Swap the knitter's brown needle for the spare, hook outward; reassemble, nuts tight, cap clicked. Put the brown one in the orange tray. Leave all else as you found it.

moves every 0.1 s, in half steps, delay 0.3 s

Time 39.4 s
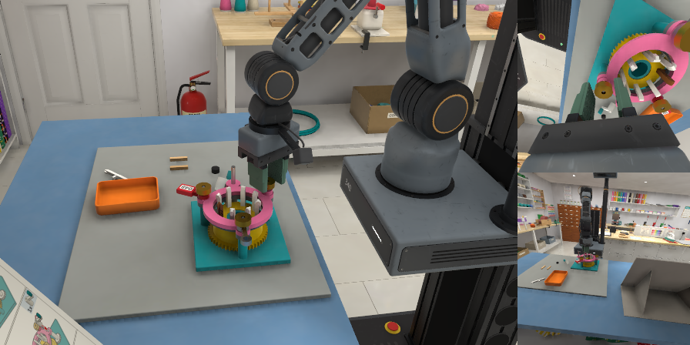C531 R507616436500600499412500453033e567511460

R500500500500624500500
R500500500500624500500
R500500500500624500500
R500500500500624500500
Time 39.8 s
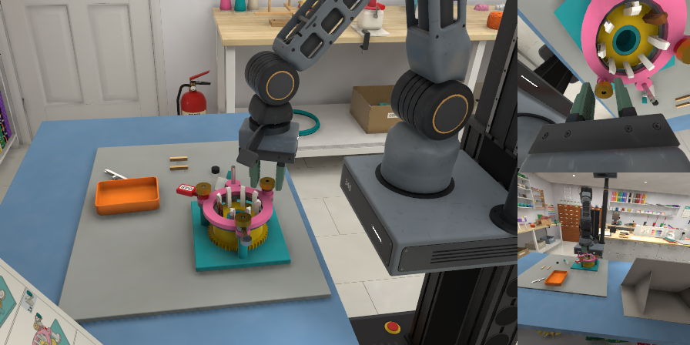C531 R506616436500600500408500539033e567511460

R500500500500624500500
R500500500500624500500
R500500500500624500500
R500500500500624500500
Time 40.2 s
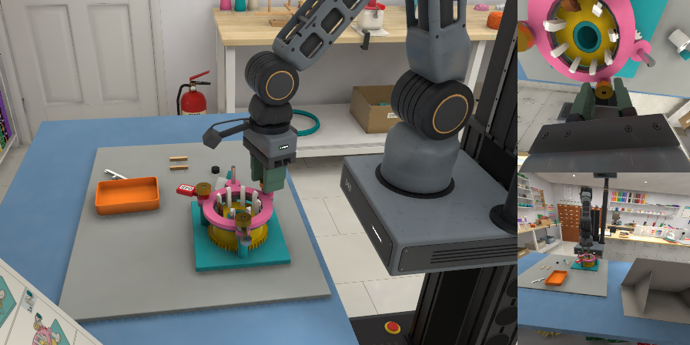C531 R507616436500600499463500593033e567511460

R499500502500626500500
R500500500502626501500
R500500500502624501500
R500500500500624500500
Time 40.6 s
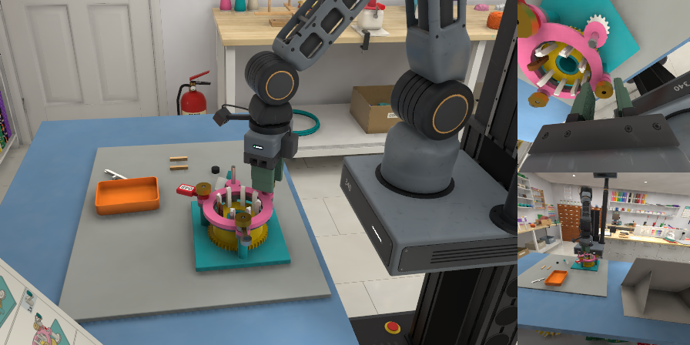C531 R506616436500600499559501581033e567511460

R500500500500616500467
R500500500500576500500
hold
hold
